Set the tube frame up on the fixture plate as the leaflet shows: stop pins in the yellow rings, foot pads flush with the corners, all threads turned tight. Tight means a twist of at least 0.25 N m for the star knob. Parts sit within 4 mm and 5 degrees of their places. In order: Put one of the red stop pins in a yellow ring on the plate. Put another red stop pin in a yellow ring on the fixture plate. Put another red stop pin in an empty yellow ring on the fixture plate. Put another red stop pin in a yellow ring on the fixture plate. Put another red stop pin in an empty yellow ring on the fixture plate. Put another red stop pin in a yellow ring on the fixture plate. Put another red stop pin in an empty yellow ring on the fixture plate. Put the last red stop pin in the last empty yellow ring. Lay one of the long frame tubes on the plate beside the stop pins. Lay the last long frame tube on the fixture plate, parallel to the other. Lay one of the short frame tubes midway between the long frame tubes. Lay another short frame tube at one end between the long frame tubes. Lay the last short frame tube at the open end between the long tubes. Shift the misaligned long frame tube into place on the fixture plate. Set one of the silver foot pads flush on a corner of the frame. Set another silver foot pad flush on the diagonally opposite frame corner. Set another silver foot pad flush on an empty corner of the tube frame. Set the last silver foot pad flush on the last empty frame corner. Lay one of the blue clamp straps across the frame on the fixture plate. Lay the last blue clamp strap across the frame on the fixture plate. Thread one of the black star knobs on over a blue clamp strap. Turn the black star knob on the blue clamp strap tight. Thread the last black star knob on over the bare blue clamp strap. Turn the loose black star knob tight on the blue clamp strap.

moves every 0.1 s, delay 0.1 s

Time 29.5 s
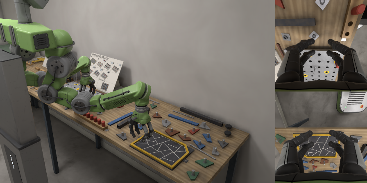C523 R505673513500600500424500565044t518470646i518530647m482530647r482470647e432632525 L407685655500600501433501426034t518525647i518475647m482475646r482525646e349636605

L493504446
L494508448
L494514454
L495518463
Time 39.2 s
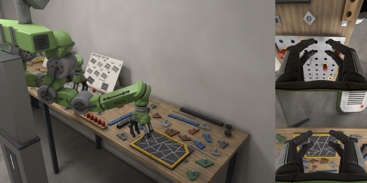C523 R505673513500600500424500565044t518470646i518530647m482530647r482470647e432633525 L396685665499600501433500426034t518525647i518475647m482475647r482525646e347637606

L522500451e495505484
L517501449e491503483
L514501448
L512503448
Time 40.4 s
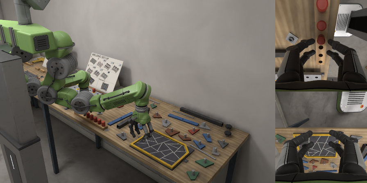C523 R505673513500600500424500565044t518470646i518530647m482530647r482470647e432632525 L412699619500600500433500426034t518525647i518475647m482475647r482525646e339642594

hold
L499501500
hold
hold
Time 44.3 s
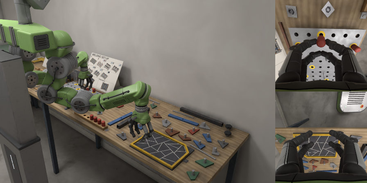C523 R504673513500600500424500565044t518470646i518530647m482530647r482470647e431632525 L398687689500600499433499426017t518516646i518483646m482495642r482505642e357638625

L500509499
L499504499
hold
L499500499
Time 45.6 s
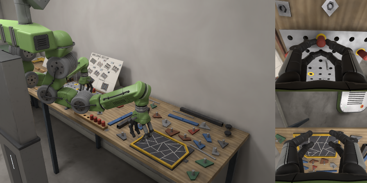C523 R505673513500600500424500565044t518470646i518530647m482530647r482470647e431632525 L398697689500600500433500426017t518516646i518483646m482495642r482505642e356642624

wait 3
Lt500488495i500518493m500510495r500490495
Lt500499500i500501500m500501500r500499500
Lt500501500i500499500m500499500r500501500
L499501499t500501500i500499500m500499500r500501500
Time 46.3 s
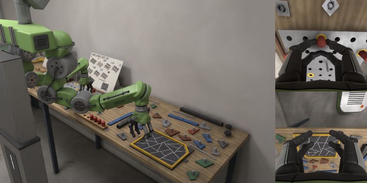C523 R505673513500600500424500565044t518470646i518530647m482530647r482470647e431632525 L398697689500600500433500426021t518518647i518481646m482494643r482507643e356642624

Lt500501500i500498500m500498500r500501500
Lt500502500i500498500m500498500r500502500
Lt500508500i500493500m500488502r500512502
Lt500507500i500494500m500486503r500514503
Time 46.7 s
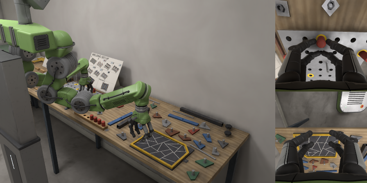C523 R505673513500600500424500565044t518470646i518530647m482530647r482470647e431632525 L398697688500600500433500426027t518521647i518478647m482490643r482511643e356642624

Lt500503500i500497500m500487503r500513503
Lm500492502r500508502
L499492500t500499500m500495501
Re500499500 L499480500m500497501e502498503
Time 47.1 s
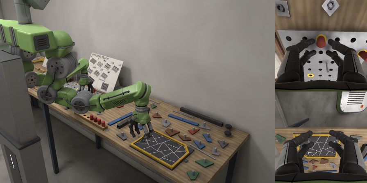C523 R505673513500600500424500565044t518470646i518530647m482530647r482470647e431632525 L398696688500600500433500426034t518525647i518475647m482477646r482523646e356642624

L502473489
L507474471r500501500
L510481456
L512490448
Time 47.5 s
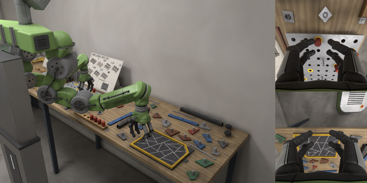C523 R505673513500600500424500565044t518470646i518530647m482530647r482470647e431631525 L401686678500600501433501426034t518525647i518475647m482475647r482524646e355640618

L514496445
L514499445
L514500446
Re500499500 L514501446e491501479
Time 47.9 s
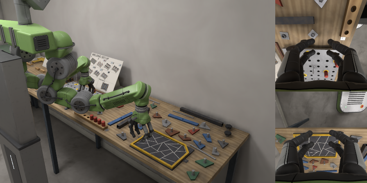C523 R505673513500600500424500565044t518470646i518530647m482530647r482470647e431631525 L408685655500600501433501426034t518525647i518475647m482475647r482525646e350640606

L514501446
L513501445
L513502446
L513505447
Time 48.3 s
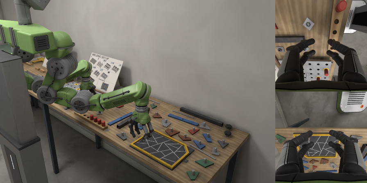C523 R505673513500600500424500565044t518470646i518530647m482530647r482470647e431631525 L414685632500600501433501426034t518525647i518475647m482475647r482525646e346639598

L512509452
L510515458
L507521470
L503525483
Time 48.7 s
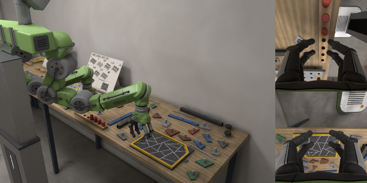C523 R505673513500600500424500565044t518470646i518530647m482530647r482470647e431631525 L419691615500600501433500426034t518525647i518475647m482475647r482525646e345640596

L501523493
L500519498
L499513499
L498507500
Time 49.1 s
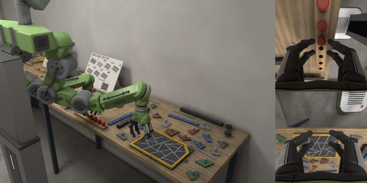C523 R505673513500600500424500565044t518470646i518530647m482530647r482470647e431631525 L419700613500600500433500426034t518525647i518475647m482475647r482525646e345644595

hold
hold
hold
Lt500497500i500503500m500503500r500497500
Lt500491500i500508500m500508500r500492500
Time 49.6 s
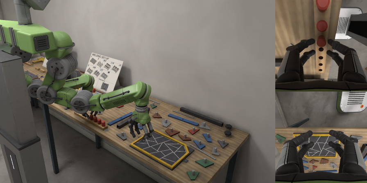C523 R505673513500600500424500565044t518470646i518530647m482530647r482470647e431631525 L419701613500600500433500426033t518524647i518476647m482476647r482524646e344644595

Lt500496500i500503500m500503500r500497500
Lt500492497i500512496m500512496r500488496
Lt500485493i500523490m500523490r500477490
Lt500475488i500536481m500535481r500465482
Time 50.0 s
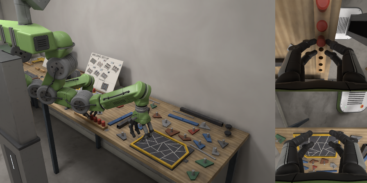C523 R505673513500600500424500565044t518470646i518530647m482530647r482470647e431631525 L419701613500600500433500426019t518517646i518482645m482489643r482511643e344644595

L499498500t500474488i500536481m500528484
L499490500m500522487
L498479500
Re501505500 L497467505e502491501
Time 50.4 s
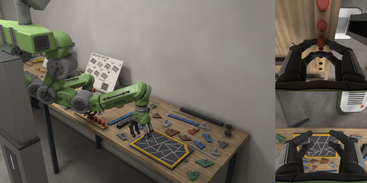C523 R505673513500600500424500565044t518470646i518530647m482530647r482470647e431631525 L419697613500600500433500426017t518516645i518483645m482495641r482505641e344642595

L494459513
L490461526
L486469539
L483481547
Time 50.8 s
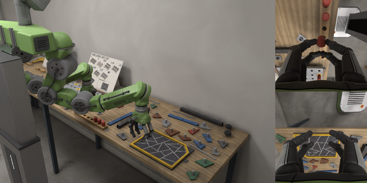C523 R505673513500600500424500565044t518470646i518530647m482530647r482470647e432632525 L416681623500600500433500426017t518516646i518483645m482495641r482505641e345637597

L482490550
L482495552
L482498552
L481499551
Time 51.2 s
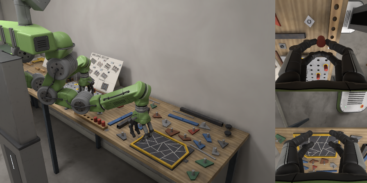C523 R505673513500600500424500565044t518470646i518530647m482530647r482470647e432632525 L408679645500600499433500426017t518516646i518483645m482495641r482505641e348635602

L480500551
L477499550
L474499548
L469499545
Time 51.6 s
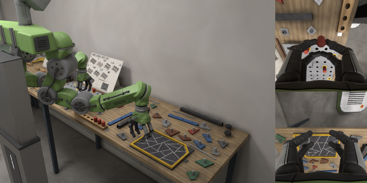C523 R505673513500600500424500565044t518470646i518530647m482530647r482470647e432632525 L399679667500600499433500426017t518516646i518483645m482495641r482505641e350636610

L464500542
L459500537
L456499532
L453499527
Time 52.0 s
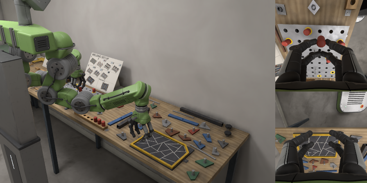C523 R505673513500600500424500565044t518470646i518530647m482530647r482470647e432632525 L382679683500600499433500426017t518516646i518483645m482495641r482505641e348636617

L451499524
L449499522
L449499521
L449499520
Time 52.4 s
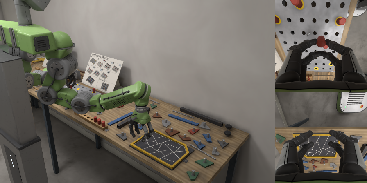C523 R504673513500600500424500565044t518470646i518530647m482530647r482470647e432632525 L361679693501600500433500426017t518516646i518483645m482495641r482505641e343636621

L449499520
L449499520
L449500520
L450501520
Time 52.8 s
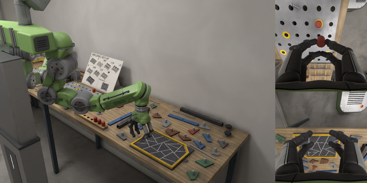C523 R504673513500600500424500565044t518470646i518530647m482530647r482470647e432632525 L339679702501600500433500426017t518516646i518483645m482495641r482505641e337636628

L452503519
L458506517
L465510514
L476516509
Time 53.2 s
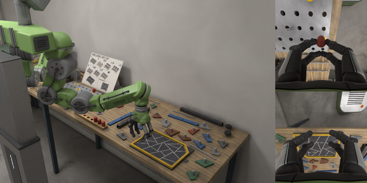C523 R504673513500600500424500565044t518470646i518530647m482530647r482470647e432632525 L321682709501600499433500426017t518516646i518483645m482495641r482505641e330636635

R500500499 L487520505
L496518502
L500514499
L501508499
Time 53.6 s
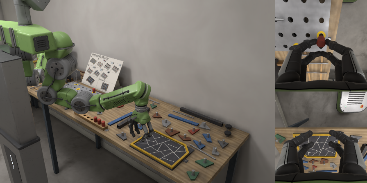C523 R504673513500600500424500565044t518470646i518530647m482530647r482470647e432632525 L317690711500600500433500426017t518516646i518483645m482495641r482505641e329640636

L500503499
hold
hold
L500499499
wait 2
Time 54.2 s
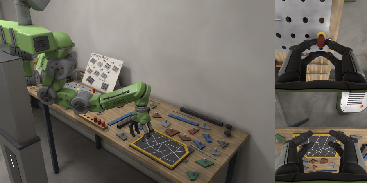C523 R504673513500600500424500565044t518470646i518530647m482530647r482470647e432632525 L317691711500600500433500426017t518516646i518483645m482495641r482505641e329641636

hold
L500499498
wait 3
L500500498
L500501498
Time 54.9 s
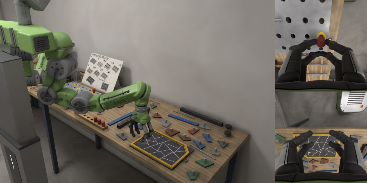C523 R504673513500600500424500565044t518470646i518530647m482530647r482470647e432632525 L318691711500600500433500426017t518516646i518483645m482495641r482505641e329641635

L500505498
L500510498
L500511499
L500510499
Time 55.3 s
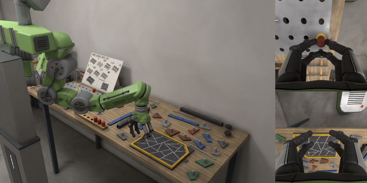C523 R504673513500600500424500565044t518470646i518530647m482530647r482470647e432632525 L318695710500600500433500426017t518516646i518483645m482495641r482505641e329642635

L499506499
hold
hold
Lt500481491i500528486m500517491r500483491
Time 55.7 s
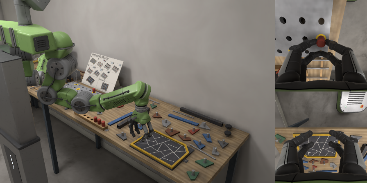C523 R504673513500600500424500565044t518470646i518530647m482530647r482470647e432632525 L318697710500600500433500426017t518516645i518483645m482495641r482505641e329643635

Lt500493498i500510497m500506498r500494498
Lt500501500i500500501m500499500r500501500
Lt500501500i500499500
Lt500502499i500499499m500499499r500501499
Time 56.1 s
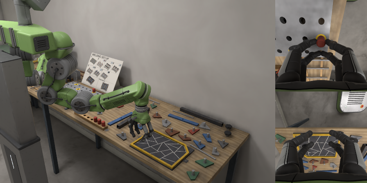C523 R504673513500600500424500565044t518470646i518530647m482530647r482470647e432632525 L318697710500600500433500426021t518518646i518481647m482493642r482507642e329643635

L500500499t500502500i500499500m500498500r500502500
Lt500506500i500495500m500492501r500508501
Li500494500m500488503r500512503
Lt500504501i500496500m500487504r500513504
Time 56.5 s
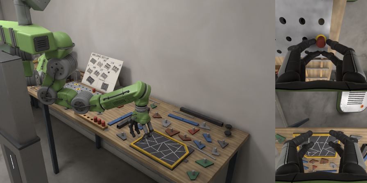C523 R504673513500600500424500565044t518470646i518530647m482530647r482470647e432632525 L318697710500600500433500426030t518523646i518477646m482486643r482513642e329643635

Lm500490504r500510504
L500497499m500494502r500507502
L500487499t500501500m500496501r500504501
L502476498
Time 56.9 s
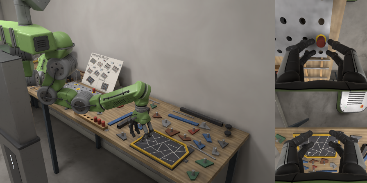C523 R504673513500600500424500565044t518470646i518530647m482530647r482470647e432632525 L318695710500600500433500426033t518525647i518475646m482477646r482524646e329642635

L517474491
L534478483
L544486479
L549492477
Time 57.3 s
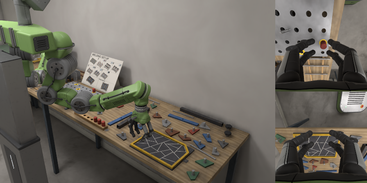C523 R504673513500600500424500565044t518470646i518530647m482530647r482470647e432632525 L330686705500600501433500426034t518525646i518475646m482475646r482524646e334639629

L550497476
L550500476
L549501477e513501484
L549500477e512502486
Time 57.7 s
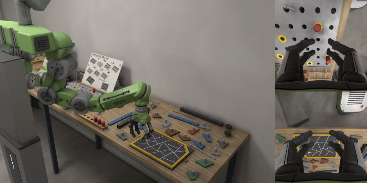C523 R505673513500600500424500565044t518470646i518530647m482530647r482470647e432632525 L352685695499600501433500426034t518525646i518475646m482475646r482524646e340639620

L549500477
L549500476
L549500475
L548500474
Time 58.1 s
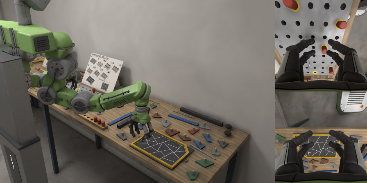C523 R505673513500600500424500565044t518470646i518530647m482530647r482470647e432632525 L373685685499600501433500426034t518525646i518475646m482475646r482524646e345639615

L545500471
L542500468
L539500463
L536499460e504500486
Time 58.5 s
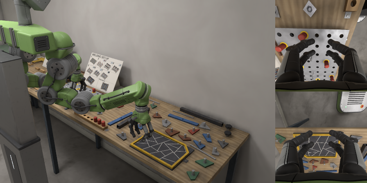C523 R505673513500600500424500565044t518470646i518530647m482530647r482470647e432632525 L392685671499600501433500426034t518525646i518475646m482475646r482524646e348637610

L532500457e501502486
L529500454e500504486
L526500452e498503486
L523500452e497501487
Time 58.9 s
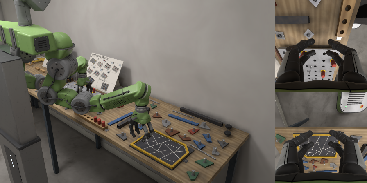C523 R505673513500600500424500565044t518470646i518530647m482530647r482470647e432633525 L405685652500600501433500426034t518525646i518475646m482475646r482524646e348639603

Re500499500 L521499451e498504489
L521500451e500503491
L522501451e501499492
L522500451e504496493
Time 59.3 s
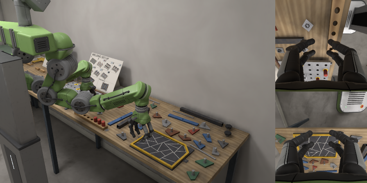C523 R505673513500600500424500565044t518470646i518530647m482530647r482470647e432632525 L415685631500600501433501426034t518525646i518475646m482475646r482524646e347639599

L521503452e506498494
L520507454e508500495
L517512460e508503495
Re500499500 L514518468e507507496
